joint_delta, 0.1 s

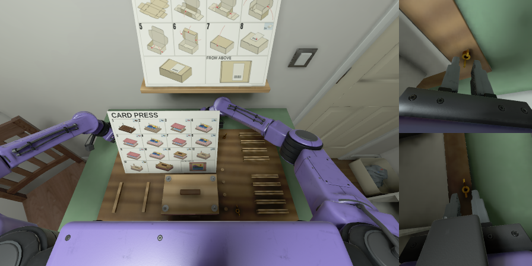R joints 65 17 94 59 -50 -58 -53, 577 46 52, -2 71 -71, 100 2 0, 24. L joints 82 75 73 96 -73 -56 -6, 508 388 50, 24 -20 -95, 64 77 0, 24. Torso joints 821. Base. Head 0 57. Camera 120 0 703, 54 0 -84, 0 -100 0

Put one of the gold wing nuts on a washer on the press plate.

R498491500489499502496500 B500500500
